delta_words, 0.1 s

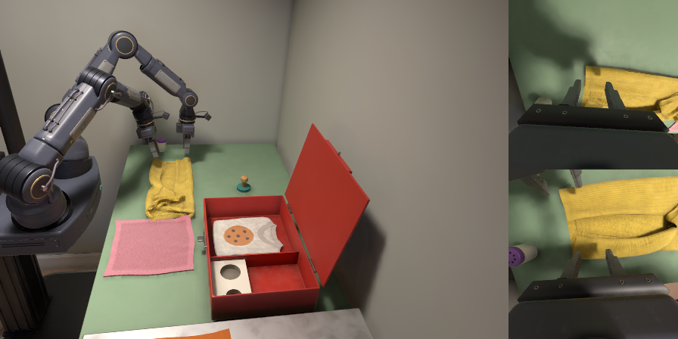R -357 737 1340, 25 97 -4, 16 -8 -98, 47. L -240 744 1401, -4 99 -10, 27 -8 -96, 45. Base. Camera 815, 4 51 86, 100 -7 0

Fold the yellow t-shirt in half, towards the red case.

R left 5 down 18 away 32 cw 1 tipright 1 L down 15 away 1 tipnear 1 cw 5
